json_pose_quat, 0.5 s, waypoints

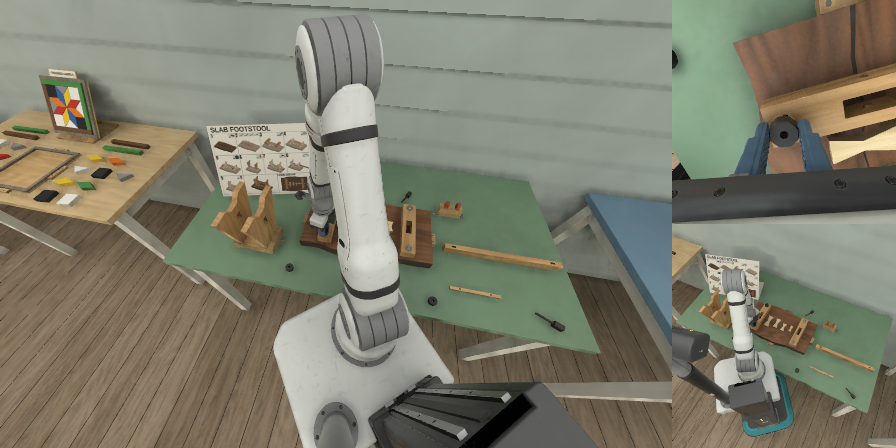R 422 -59 95, 0 0 -100, 64 -76 0, 29. Base. Camera -11 117 777, 52 -27 -81, -46 -89 0
{"arm": {"position": [0.422, -0.059, 0.095], "rotation": [0.001, 0.939, 0.343, 0.002], "gripper": 0.029}, "base": [0.000, 0.000, 0.000]}

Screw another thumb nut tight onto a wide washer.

{"arm": {"position": [0.421, -0.059, 0.093], "rotation": [0.001, 0.975, -0.224, 0.004], "gripper": 0.000}}
